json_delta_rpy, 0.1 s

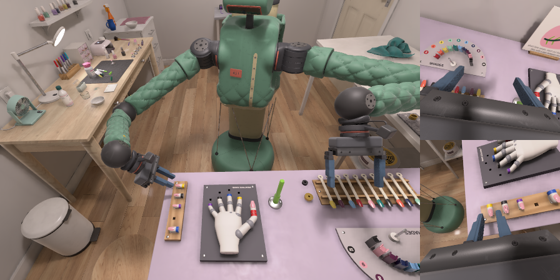R 807 -161 62, -17 66 -74, 97 25 0, 26. L 774 389 192, 68 16 -72, 24 -97 1, 110. Base. Camera 1156 131 675, -67 -24 -71, -27 96 -7

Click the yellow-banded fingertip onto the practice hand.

{"right": {"position": {"x": -0.5, "y": 3.4, "z": -4.4}}}
